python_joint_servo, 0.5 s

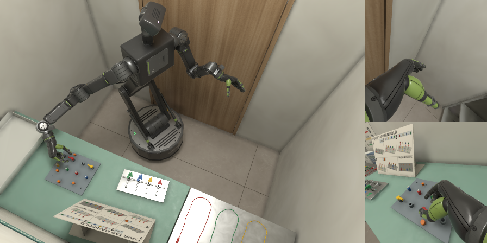R joints -44 43 80 61 105 -71 -12, 138 -729 70, 60 44 -67, 59 -80 0, 18, tips 15 24 124, 15 70 125, 7 43 74, -10 40 66, -21 39 60. L joints 15 13 -3 130 -13 -87 98, 520 278 184, 82 -30 -49, -29 -95 9, 96, tips 15 12 123, 21 -106 124, 4 -106 125, -13 -107 122, -28 -104 102. Torso joints 470. Base. Camera 1002 -687 1542, -35 36 -86, 68 73 3
right.servo_j([-0.773, 0.743, 1.396, 1.066, 1.828, -1.243, -0.213])
right.gripper.move(0.018)
right.move_thumb(0.015, 0.024, 0.124)
right.move_index(0.015, 0.070, 0.125)
right.move_middle(0.007, 0.043, 0.074)
right.move_ring(-0.010, 0.040, 0.066)
right.move_little(-0.021, 0.039, 0.060)
left.servo_j([0.261, 0.220, -0.046, 2.274, -0.221, -1.513, 1.708])
left.gripper.move(0.096)
left.move_thumb(0.015, 0.012, 0.123)
left.move_index(0.021, -0.106, 0.124)
left.move_middle(0.004, -0.106, 0.125)
left.move_ring(-0.013, -0.107, 0.122)
left.move_little(-0.028, -0.104, 0.102)
torso.move(0.470)
base.move(0.000, 0.000, 0.000)

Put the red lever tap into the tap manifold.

right.servo_j([-0.748, 0.824, 1.392, 0.856, 1.861, -1.352, -0.396])
right.move_thumb(0.015, 0.023, 0.124)
right.move_little(-0.021, 0.039, 0.059)
left.servo_j([0.260, 0.221, -0.045, 2.274, -0.220, -1.513, 1.709])
